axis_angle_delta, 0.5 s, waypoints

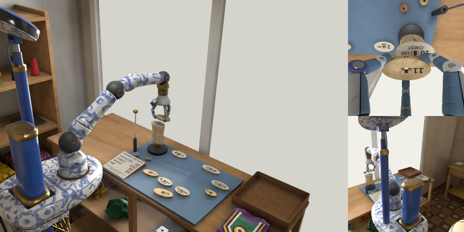R 649 -74 1100, 1 -1 -100, 49 87 0, 66, tips 0 -40 146, 36 21 146, -36 20 146. Base. Camera -706 -1250 1960, 70 57 -43, 64 -77 4

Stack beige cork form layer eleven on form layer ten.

position: -1.5 1.6 -1.3; rotation: 0.06 0.01 -1.00 0.7; gripper: 5.1; thumb: 0.0 0.4 -0.1; index: -0.7 -0.1 -0.1; middle: 0.8 -0.4 -0.2
base: 0.0 0.0 0.0
